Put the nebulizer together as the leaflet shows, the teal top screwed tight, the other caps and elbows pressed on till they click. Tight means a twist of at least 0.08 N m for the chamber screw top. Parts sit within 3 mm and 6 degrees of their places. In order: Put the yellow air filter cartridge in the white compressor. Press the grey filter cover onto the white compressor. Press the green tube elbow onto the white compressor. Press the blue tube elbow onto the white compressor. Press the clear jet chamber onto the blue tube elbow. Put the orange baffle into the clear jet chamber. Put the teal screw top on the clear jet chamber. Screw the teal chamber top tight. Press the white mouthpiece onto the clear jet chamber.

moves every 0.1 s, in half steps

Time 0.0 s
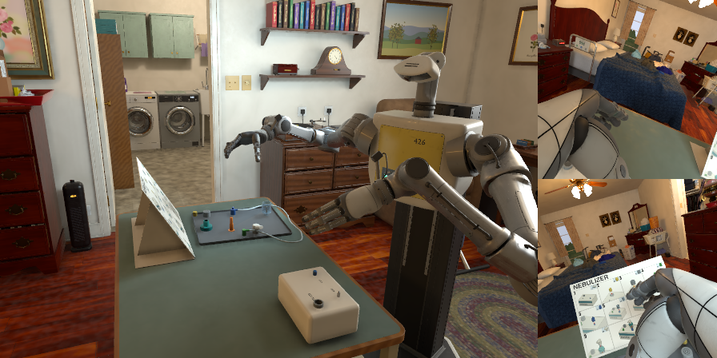C518 R478591603479559422402486515104t509490633i525612635m507613635r489613631e576595691 L537597475436559549562501579104t509510633i525388635m507387635r489387631e646606422

R503498499 L503498499
Li499500500m500502500
Li497500500m499521498r499511501
Li494500500m498547484r499545493
Li493500500m500558458r500563468
Lm501541454r501553444
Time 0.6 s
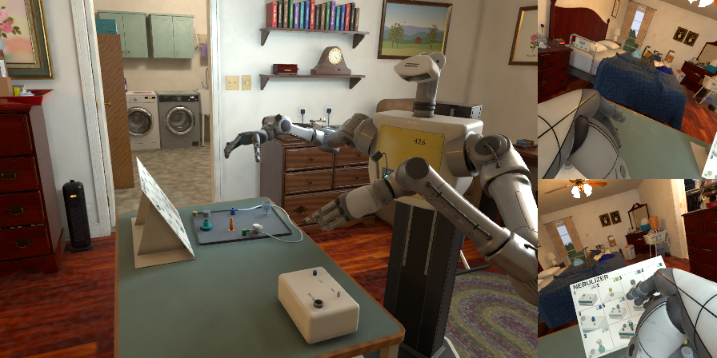C518 R478591603479559422402486515104t509490633i525612635m507613635r489613631e576595691 L537597475436559549562501579078t509510633i518387634m505445606r487444612e646606422

Li497500500m502517467r502524450
Lr501505473
Lm500501493r500500492
Lm500500495r500500497
Ri499500500m500498500 Lr500500499
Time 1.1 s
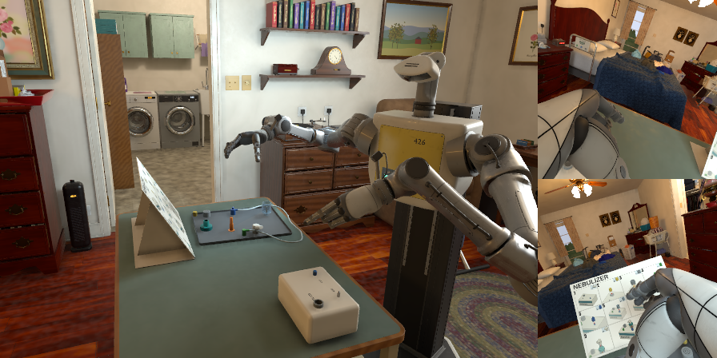C518 R478591603479559422402486515104t509490633i525612635m507613635r489613631e576595691 L537597475436559549562501579074t509510633i516388634m506453581r489457572e646606422

Ri497500500m499479498r500489501
Ri494500500m498453484r499455493
Ri493500499m500442458r499437468
Rm501459454r500447443
Rm502483467r501476450
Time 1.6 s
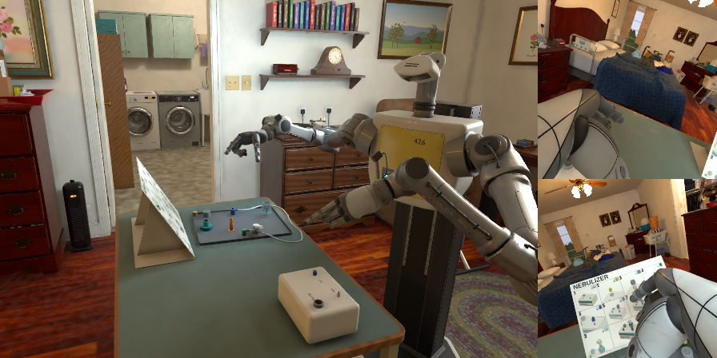C518 R478591603479559422402486515075t509490633i517612634m506549591r488544587e576595691 L537597475436559549562501579074t509510633i516388634m507453580r489457572e646606422

Rr501495477
Rm500499493r501499493
Rr500500497
Rm500500497
Rr500501498
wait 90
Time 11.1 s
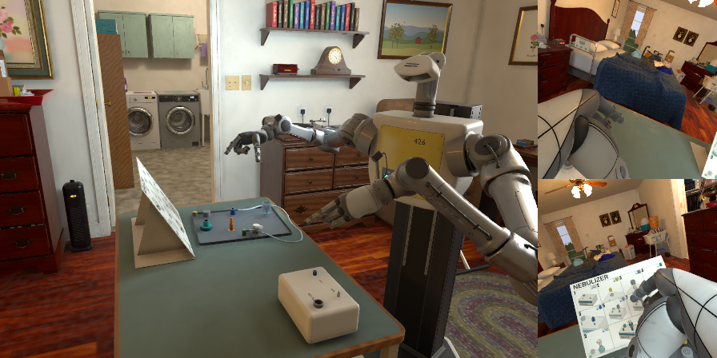C518 R478591603479559422402486515074t509490633i517612634m507547581r489544571e576595691 L537597475436559549562501579074t509510633i516388634m507453580r489457572e646606422

B499499497
B494496487
B487490471
B479485456
B473481443
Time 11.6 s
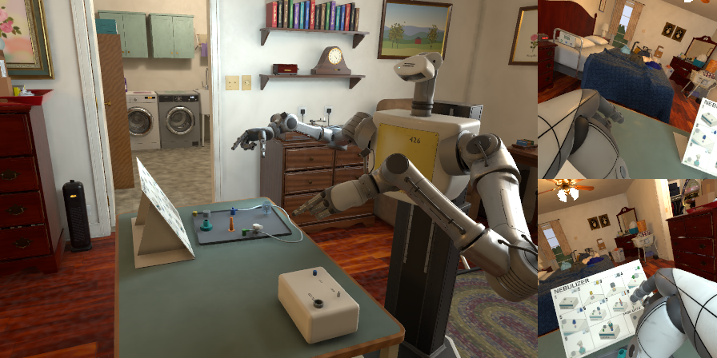C518 R484591626472559425404486525074t509490633i517612634m507547581r489544571e587595702 L530597493442559556569501572074t509510633i516388634m507453580r489457572e636606427

B470479435
B469478432
B469479434
B472481441
B478485452
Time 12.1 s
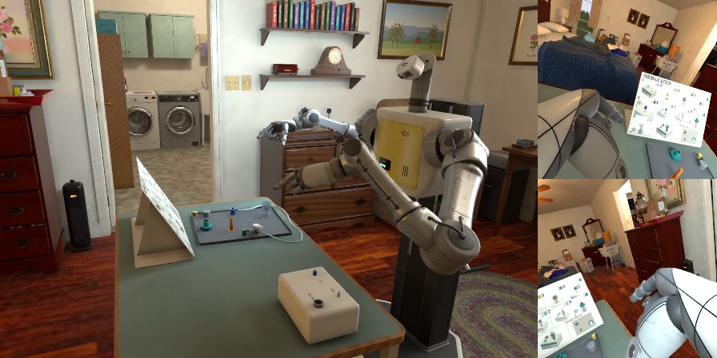C518 R508591678455559433412486546074t509490633i517612634m507547581r489544571e626595728 L522596538456559567584501554074t509510633i516388634m507453580r489457572e610606450

B486490467
B494495485
hold
hold
hold
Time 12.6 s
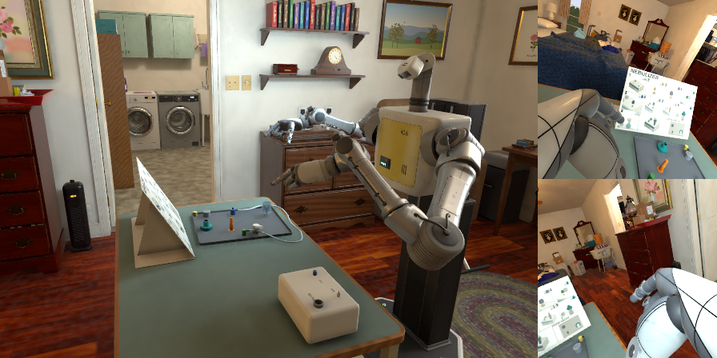C518 R512591686453559435414486550074t509490633i517612634m507547581r489544571e636595733 L521597545459559569586501551074t509510633i516388634m507453580r489457572e604606456

hold
hold
hold
hold
L502500497
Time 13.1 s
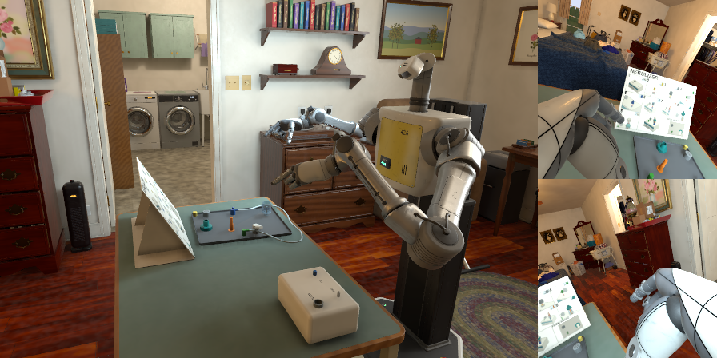C518 R513591686452559435414486550074t509490633i517612634m507547581r489544571e636595733 L521597546459559569586501551074t509510633i516388634m507453580r489457572e604606456

hold
hold
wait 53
R486506488500502500500t501505501i500491502 L503478499t501495501i500507501
R469514478501506498500t501509501i499488502 L503456499t501491501i500511501
R451524469502508497500t502511500i500486501 L501436498t502489501i500512501
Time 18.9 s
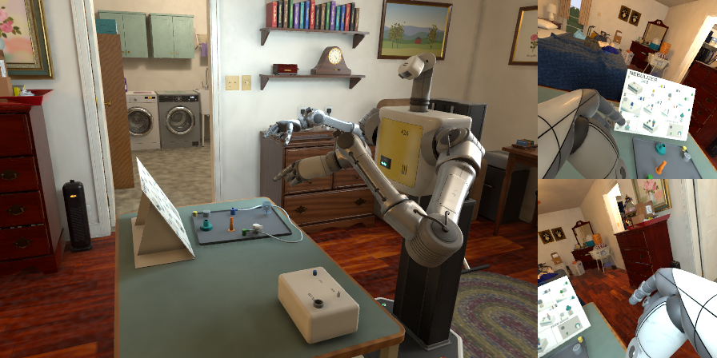C518 R509592684452559436415486551065t509495634i517604636m507547581r489544571e632594734 L521592546459559569586501551065t509505634i516395635m507453580r489457572e602603456

R439530462501512496500t502510500i500488500 L501424498t502490500i500511500
R425534453502516494500t502509500i500490500 L503418499t502491500i500510500
R416540446502520494500t502510500i500491500 L503420499t502491500i500511500
R410542440503522492500t502511500i500490500 L504432498t502490500i500511500
R408544436503524492500t502511500i500489500e350526474 L504444498t502490500i500511500e477468506
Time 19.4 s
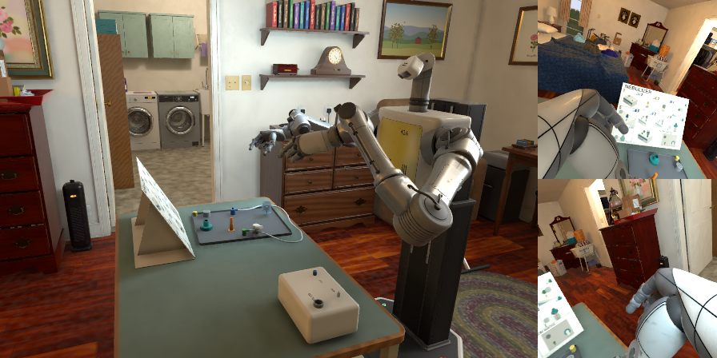C518 R488603672447563443422491562040t512511634i516587636m507547581r489544571e603598734 L521573546459559569586501551041t512490634i516412636m507453580r489457572e593589455

R409546435503526492500t502510500i500489500e350534457 L503458499t502491500i500510500
R410548433503526492500t502509500i500495500e355538443 L503472499t502491500i500505500
R414550431501526491500t501507500i500495500e363548427 Lt501493500i500504500
R418552429501526491500t499499500i500495499e373556412 Lt500494499i501511498m500500499r500500499
R423556422501524491500t501512498i502481496m500500497r500500498e384560397 Lt500502500i500501500m500500501r501500500
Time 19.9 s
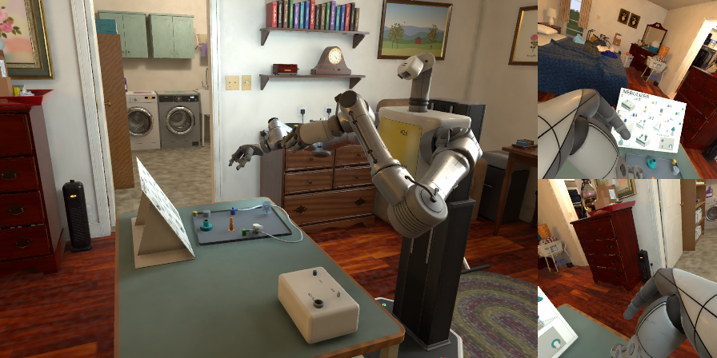C518 R463618655440567457438496579023t514523634i517576636m507547581r489544571e567609719 L521567546459559569586501551022t514477634i517424635m507453580r489457571e591585456

R427558415501522491500t500501500i500499500m500500499r501500500e391532405 L503498499t500501500m500500501r501500500
R435558418498520492500t500503501i499504501r500500501e390472431 Lt500500501m500500501r500500501
R442554429500518493500m500500502e394434449 Lt500498500r499500500
R450550446501514496500m500500501e412438451
R459544457501512496500e432458451
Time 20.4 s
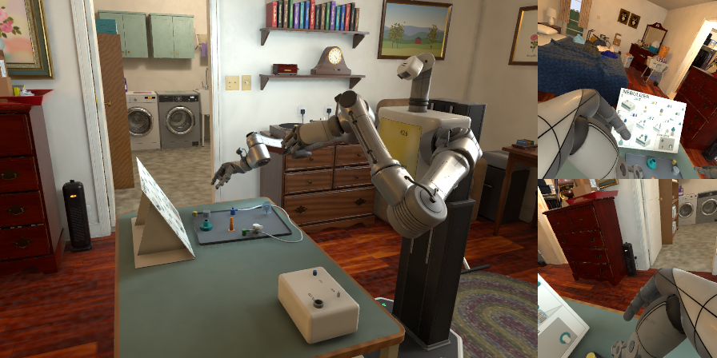C518 R445633636438571467452499588019t515526635i516575636m507547580r489544572e541604701 L521567545459559569586501551023t514477634i517422636m507453581r489457572e590585456

R470540467e454476458
R477534477499502497500t500500499e467482467
R486526485e479488478
R493516493e487494486
R498508496e494502491
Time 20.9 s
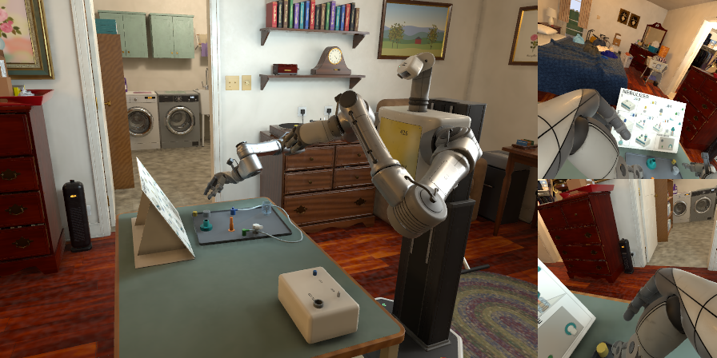C518 R439642631438572469455500589018t515526634i516575636m507547580r489544572e533599694 L521567546459559569586501551023t514476634i517422636m507453581r489457571e590585456

Re496500495
hold
R503496499
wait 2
R504496501 L506498499
L506496499
